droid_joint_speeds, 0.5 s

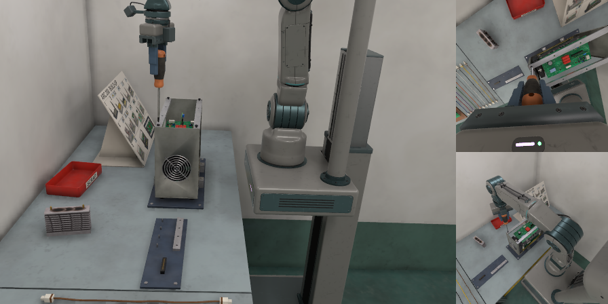R joints 91 -16 92 96 16 83 21, 453 107 412, 0 -1 -100, -37 -93 0, 31. Torso joints 505. Base. Camera 320 1250 639, -6 -92 -38, -100 4 6

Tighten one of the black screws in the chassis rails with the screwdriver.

[0.20, 0.22, 0.42, -0.01, -0.23, -0.05, -1.48, 0.80, 0.000, 0.000, 0.000, 0.000]
